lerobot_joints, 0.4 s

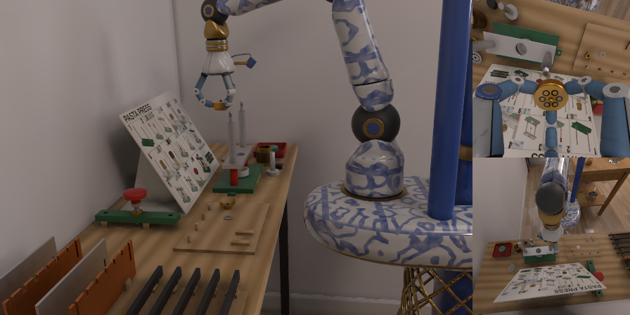R joints 12 10 -5 95 1 75 -86, 459 -113 1050, 1 1 -100, 36 93 1, 41, tips 0 -30 135, 26 14 133, -23 13 133. Torso joints 461. Base. Camera 207 1108 1273, 17 -94 -29, -99 -16 -5
{"j1.pos": 12.1, "j2.pos": 9.5, "j3.pos": -4.5, "j4.pos": 95.1, "j5.pos": 1.3, "j6.pos": 75.1, "j7.pos": -85.9, "grip.pos": 29, "thumb_x.pos": 0.0, "thumb_y.pos": -30.1, "thumb_z.pos": 135.1, "index_x.pos": 25.9, "index_y.pos": 13.7, "index_z.pos": 133.2, "middle_x.pos": -23.1, "middle_y.pos": 13.4, "middle_z.pos": 132.8, "t1.pos": 461.1, "forward.pos": 0.0, "left.pos": 0.0, "turn_left.pos": 0.0}

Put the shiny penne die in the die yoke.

{"j1.pos": 19.3, "j2.pos": 10.5, "j3.pos": -9.2, "j4.pos": 90.6, "j5.pos": 1.9, "j6.pos": 78.6, "j7.pos": -93.5, "grip.pos": 19, "thumb_x.pos": 0.0, "thumb_y.pos": -18.3, "thumb_z.pos": 129.3, "index_x.pos": 12.4, "index_y.pos": 4.2, "index_z.pos": 126.1, "middle_x.pos": -12.0, "middle_y.pos": 7.3, "middle_z.pos": 127.0, "t1.pos": 461.1, "forward.pos": -0.1, "left.pos": 0.1, "turn_left.pos": 0.0}
